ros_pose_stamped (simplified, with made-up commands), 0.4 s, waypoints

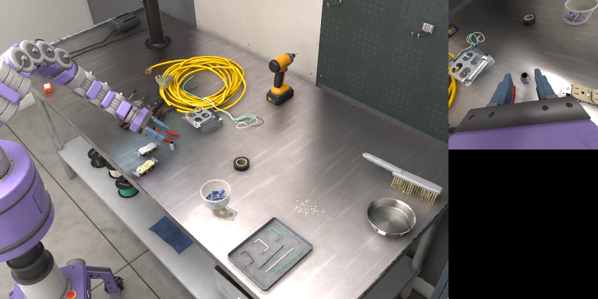R 621 176 77, 73 -38 -57, -47 -88 -1, 46. Base. Camera 589 -1196 1178, 14 73 -67, 97 -25 -7
pose: {position: {x: 0.6212, y: 0.1755, z: 0.0770}, orientation: {x: 0.860, y: -0.215, z: 0.451, w: 0.107}}
gripper: {position: 0.0463}
base: {forward: 0.0000, left: 0.0000, turn_left: 0.000}

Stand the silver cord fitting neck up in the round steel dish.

pose: {position: {x: 0.6505, y: 0.1592, z: 0.0334}, orientation: {x: 0.859, y: -0.215, z: 0.451, w: 0.109}}
